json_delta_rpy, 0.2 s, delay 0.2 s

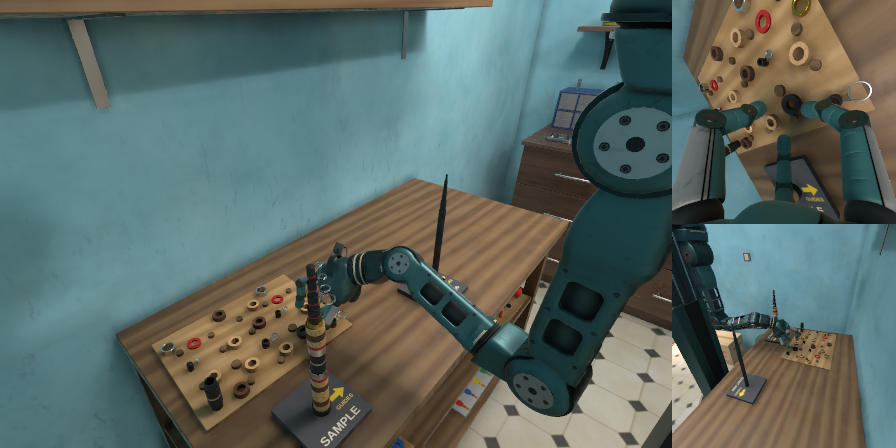R 519 11 74, 50 24 -83, -83 -16 -54, 48, tips 0 -33 153, 28 16 152, -28 16 152. Base. Camera 110 446 625, 53 -69 -49, -80 -60 -3

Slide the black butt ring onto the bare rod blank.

{"arm": {"position": {"x": 12.0, "y": 4.4, "z": -14.6}}}
